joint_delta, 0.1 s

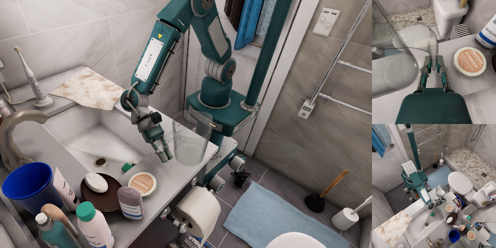R joints -1 29 113 -103 -61 43, 503 178 220, 12 86 -50, 99 -14 0, 9. Camera 766 471 710, -56 -49 -67, -69 72 6

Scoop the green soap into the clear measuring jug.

R502492499496499504491
